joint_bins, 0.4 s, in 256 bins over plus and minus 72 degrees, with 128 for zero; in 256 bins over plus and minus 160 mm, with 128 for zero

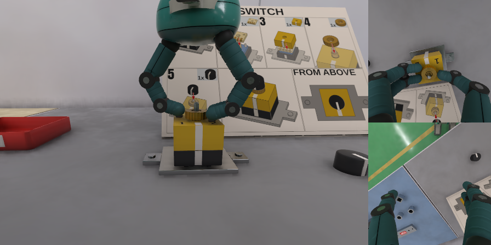R joints 132 80 -76 104 112 -100 -34, 489 -235 176, 0 0 -100, 0 100 0, 126, tips 0 -75 146, 12 74 147, -12 74 147. L joints 126 70 -79 135 -77 84 -163, 368 126 57, 0 0 -100, -26 97 0, 27, tips 0 22 129, 12 -22 131, -12 -22 131. Torso joints 333. Base. Camera 172 42 104, 86 44 -24, 45 -89 0

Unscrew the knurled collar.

128 128 128 128 128 128 128 255 128 128 128 128 128 128 128 128 128 128 128 128 128 128 128 129 34 128 125 129 128 132 128 128 132 128 128 128 128 128
